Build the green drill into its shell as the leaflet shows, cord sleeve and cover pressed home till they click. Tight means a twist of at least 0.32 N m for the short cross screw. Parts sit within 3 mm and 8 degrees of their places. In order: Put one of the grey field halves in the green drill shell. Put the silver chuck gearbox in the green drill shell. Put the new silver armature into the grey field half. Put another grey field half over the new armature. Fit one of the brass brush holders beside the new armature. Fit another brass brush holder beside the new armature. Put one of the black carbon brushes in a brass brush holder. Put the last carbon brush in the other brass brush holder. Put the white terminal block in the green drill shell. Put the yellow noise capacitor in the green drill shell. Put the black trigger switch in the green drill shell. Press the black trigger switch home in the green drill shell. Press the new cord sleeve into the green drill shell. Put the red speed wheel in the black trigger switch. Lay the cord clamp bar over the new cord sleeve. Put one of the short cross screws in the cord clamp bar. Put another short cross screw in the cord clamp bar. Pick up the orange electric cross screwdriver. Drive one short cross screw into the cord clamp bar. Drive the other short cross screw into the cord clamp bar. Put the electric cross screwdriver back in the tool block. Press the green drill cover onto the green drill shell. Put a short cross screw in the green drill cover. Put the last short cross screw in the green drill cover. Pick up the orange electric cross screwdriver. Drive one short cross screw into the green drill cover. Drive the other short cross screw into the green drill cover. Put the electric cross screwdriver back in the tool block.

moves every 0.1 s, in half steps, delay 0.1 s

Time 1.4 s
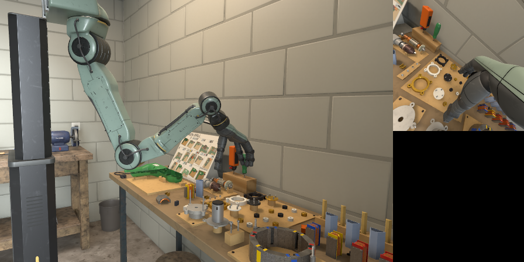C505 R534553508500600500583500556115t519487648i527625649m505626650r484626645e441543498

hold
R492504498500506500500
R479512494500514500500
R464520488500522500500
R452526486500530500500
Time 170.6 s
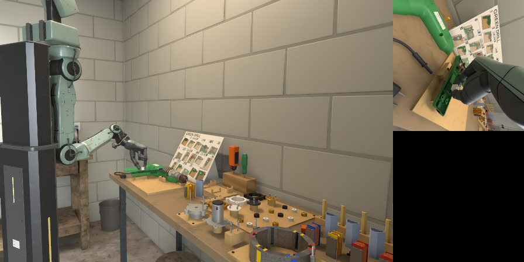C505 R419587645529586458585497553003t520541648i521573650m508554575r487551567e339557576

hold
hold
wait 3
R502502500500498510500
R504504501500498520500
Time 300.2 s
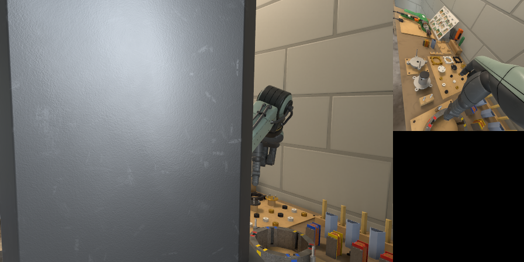C505 R550550457491599509529494596077t519491649i520622649m508553590r487549580e491542381

B500500433
B500500433
B500500433
B500500434
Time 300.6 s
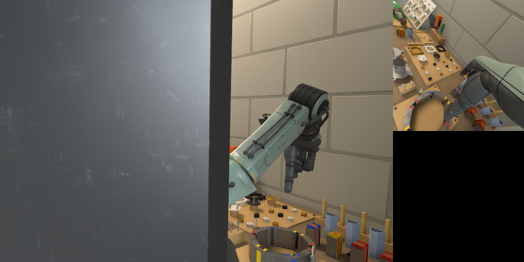C505 R571550440493599511548494588077t519491649i520622649m508553590r487549580e498542377

B500500435
B500500438
B500500441
B500500444
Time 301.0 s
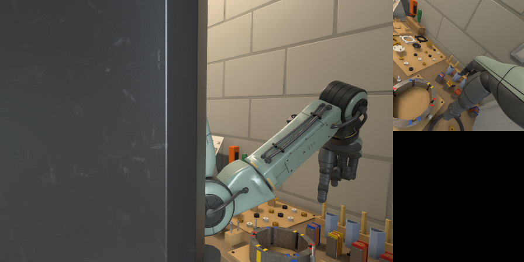C505 R588550420496599512564494576077t519491649i520622649m508553590r487549580e503542373

R498498502 B500500448
B500500453
B500500458
B500500464
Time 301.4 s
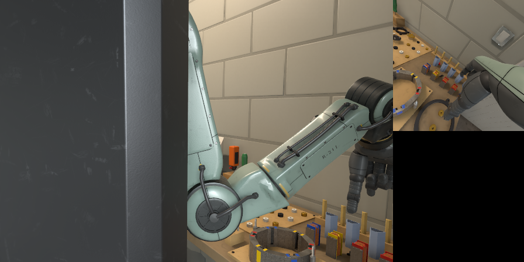C505 R597549402498599512575494566077t519491649i520622649m508553590r487549580e507542369

B500500470
B500500476
R500500502 B500500483
B500500490
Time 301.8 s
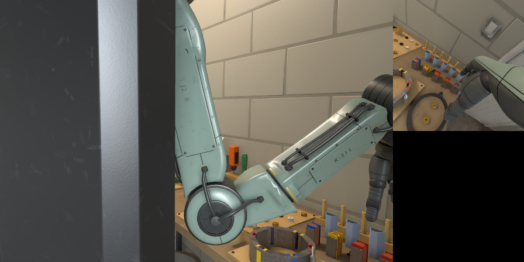C505 R601550391499599513581494559077t519491649i520622649m508553590r487549580e508542366

R500500502 B500500496
hold
hold
R503494515500496500500
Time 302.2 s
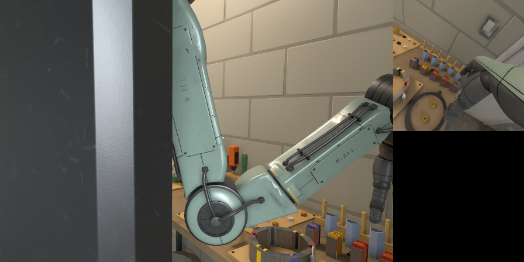C505 R602550390499599512581494558077t519491649i520622649m508553590r487549580e509542365

R506488532502490498500
R511478557504484499500
R516470579504478499500
R520466590505476497500
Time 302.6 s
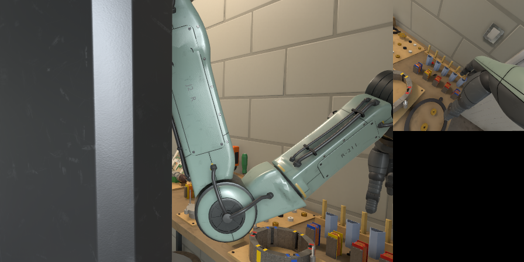C505 R604546400498599514576492565077t519490649i520622649m508553590r487549580e512541366

R519466594507474497500
R519464594506474499500
R519464594508474500500
R519464594508472500500
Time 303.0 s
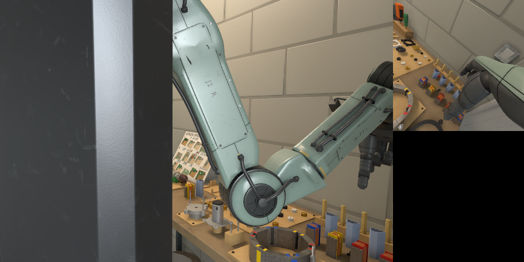C505 R608538421496598517561489578077t519491649i520622649m508553590r487549580e525537372

R521464594508472500500
R521464596508474500500
R521464596509474498500
R519462594508474500500
